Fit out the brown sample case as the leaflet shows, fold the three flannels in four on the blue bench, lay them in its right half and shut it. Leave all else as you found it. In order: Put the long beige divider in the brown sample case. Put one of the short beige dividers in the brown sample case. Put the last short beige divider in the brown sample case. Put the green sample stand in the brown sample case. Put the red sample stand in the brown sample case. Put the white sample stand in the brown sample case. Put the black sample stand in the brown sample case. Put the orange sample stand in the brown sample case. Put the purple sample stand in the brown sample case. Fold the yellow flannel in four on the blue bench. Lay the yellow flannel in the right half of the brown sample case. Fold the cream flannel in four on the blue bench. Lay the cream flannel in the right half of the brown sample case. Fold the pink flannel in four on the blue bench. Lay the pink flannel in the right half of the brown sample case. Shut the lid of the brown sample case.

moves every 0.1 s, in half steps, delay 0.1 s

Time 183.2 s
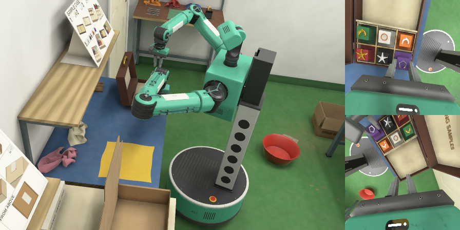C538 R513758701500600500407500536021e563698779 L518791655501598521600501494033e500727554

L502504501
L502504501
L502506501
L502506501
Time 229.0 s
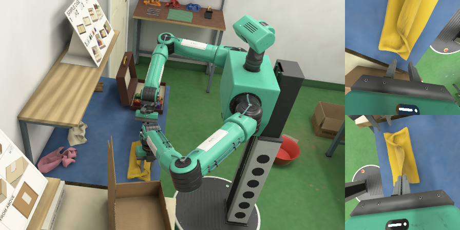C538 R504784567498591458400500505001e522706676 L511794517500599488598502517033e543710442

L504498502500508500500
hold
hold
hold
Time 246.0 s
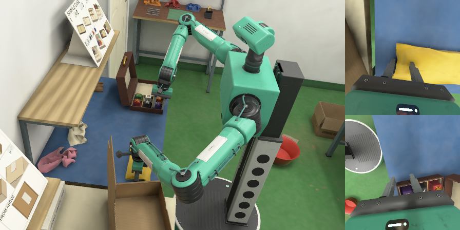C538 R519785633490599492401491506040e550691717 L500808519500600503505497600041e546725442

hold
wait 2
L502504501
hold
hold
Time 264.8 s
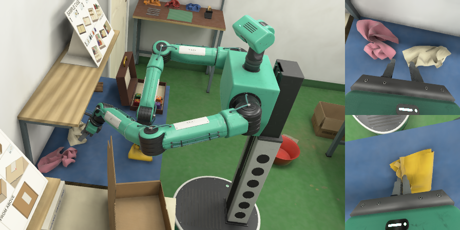C538 R502805567500600495495495400003e516706650 L425791561446584503505500600041e514720490

R501448494500502500500
R503448499498506499500
R502448505498510499500
R501448510500512500500
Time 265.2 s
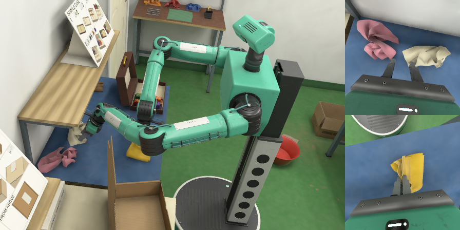C538 R502794566500600494492494400003e516700651 L425790560446584503505500600041e514719490

R501450514500512500500
R505454516501512498500
R503464515501510498500
R502474513500506500500
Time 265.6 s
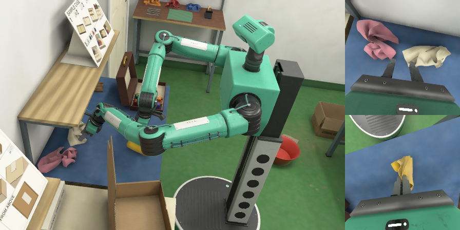C538 R502784569500600495483495402003e517694655 L425790561446584503505500600041e514719490

R502486508
R503494504500502500500
R502498501
hold
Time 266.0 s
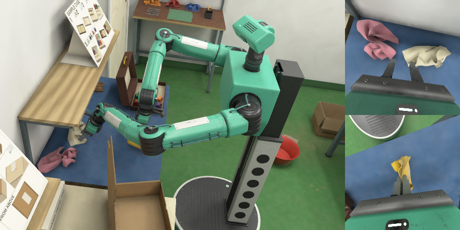C538 R502782570500600495481495402003e517692658 L425790561446584503505500600041e514719490

hold
hold
hold
hold
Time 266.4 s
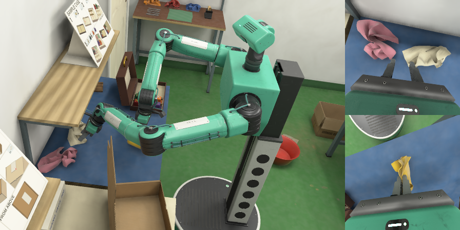C538 R502782570500600495481495402003e517692658 L425790561446584503505500600041e514719490

hold
hold
R503490511500504500500
R504480522499512502500
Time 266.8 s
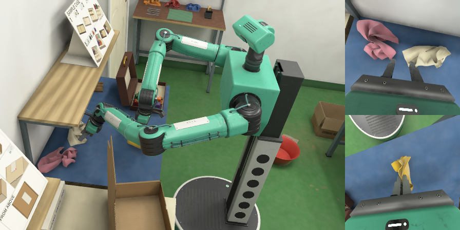C538 R502782570500600495481495402003e517692658 L425790561446584503505500600041e514719490

R504470534499518502500e509472530
R505466541499522502500e512470541
R505462550499526502500e516472547
R506462556500528500500
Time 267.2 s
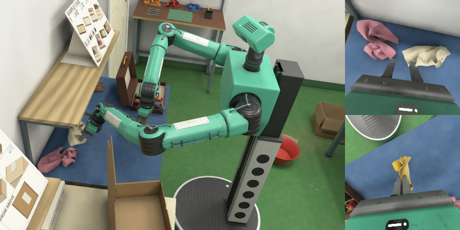C538 R503775579498600494465494407003e520685667 L425790561446584503505500600041e514719490

R504464559500530500500
R504468559499530502500
R505474562499530502500
R505478562499528502500
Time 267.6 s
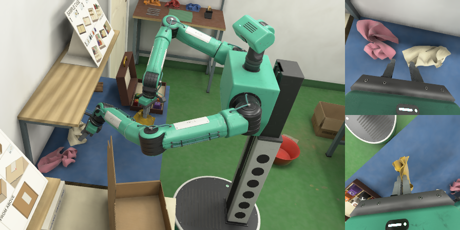C538 R503768592495600494445492417003e526679679 L425790561446584503505500600041e514719490

R504482564501528503500
R505484566501530503500e530484550
R506486569501530503500e533484552
R505486571501528503500e536490556
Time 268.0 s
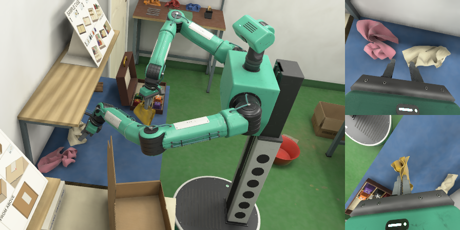C538 R504765604493600495430491429003e530677688 L425790561446584503505500600041e514719490

R504488573501528503500e539494558
R505488575501530503500e542496557
R504490577501530503500e543500555
R504492577501528503500e544502553
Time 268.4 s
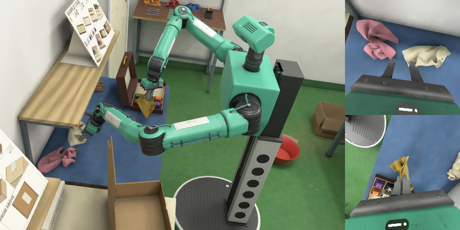C538 R504763620490599497417490446003e539675701 L425790561446584503505500600041e514720490

R504492577500528504500e549502553
R504494577500528504500e549506552
R502496576500528504500e550508550
R502498576500526504500e551512545
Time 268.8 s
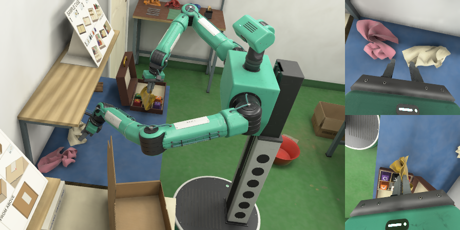C538 R504762637486599499408487464003e550675714 L425790561446584503505500600041e514719490

R501498578497522505500e557514546
R501498578497520505500
R501496578498520508500
R503498579498518508500e563536543
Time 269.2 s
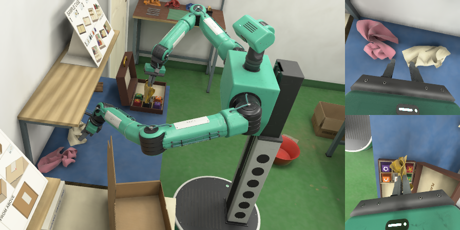C538 R504762654482598500403483480003e563678725 L425790561446584503505500600041e514719490

R500500580498518508500e564544541
R499500579498518508500e562538536
R495498577498518508500
R493498576498518508500
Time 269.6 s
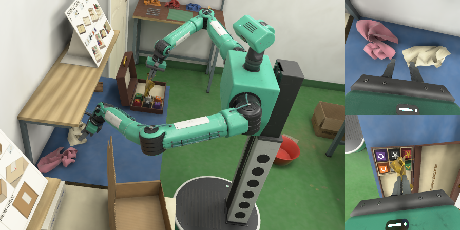C538 R503762673476597500403476496003e582687736 L425790561446584503505500600041e514719491

R491502572498514508500
R487506570499508511500
R483514570500504513500
R479520568501502514500
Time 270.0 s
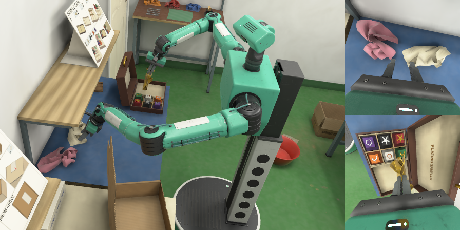C538 R501763687470595501405470503003e590691739 L425790561446584503505500600041e514720491

R477524565502502513500
R478524558501502512500
R483520545500502509500
R487516532501502507500
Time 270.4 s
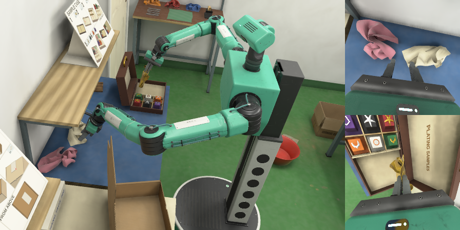C538 R495770702461592501408461504003e598696741 L425790561446584503505500600041e514720491

R493506517
hold
hold
hold
hold
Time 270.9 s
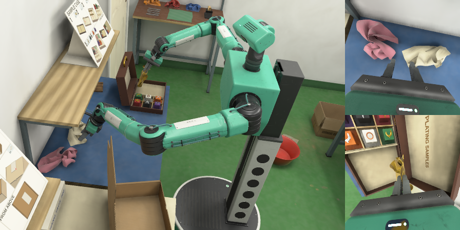C538 R494771704460591502409459505003e598697741 L425790561446584503505500600041e514720491

R502498496
R503496495
R503496495
hold
R502498496
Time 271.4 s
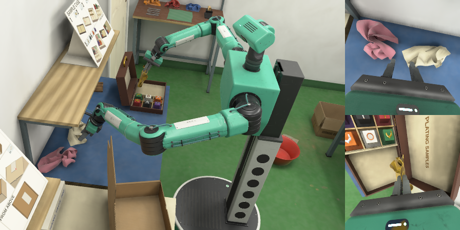C538 R494771703460591502409460505003e598696741 L425790561446584503505500600041e514720491

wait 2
R501504498
R501514498501500503500
R499522497
R499528497500500504500
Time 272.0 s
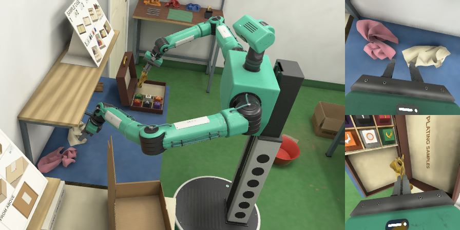C538 R494772703459591502409459505003e597697741 L425790561446584503505500600041e514720491

R499532497
R501534498502500505500
R504532497502500508500
R511530497501500510500
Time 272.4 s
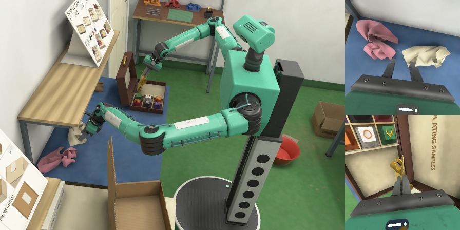C538 R493781703456590502410456505003e596699741 L425790561446584503505500600041e514720491

R520528497501500512500
R525526495501500512500
R527526496501500512500
R527524496500500509500
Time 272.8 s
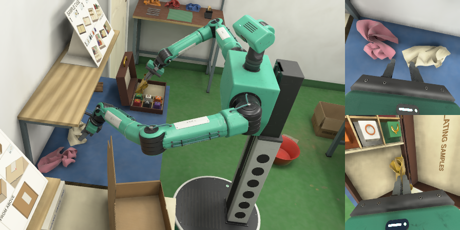C538 R497787703449586503414449504003e601702742 L425790561446584503505500600041e514720491

R527524496500500509500
R527524496500500509500
R527524496501500507500
R529524497502500508500
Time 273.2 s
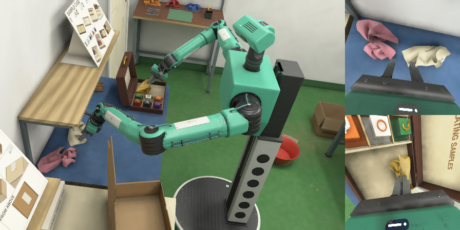C538 R502793703443582503418443505003e605704742 L425790561446584503505500600041e514720491

R529524497501500510500
R529524497500500509500
R527520496501500507500
R525518495502500505500
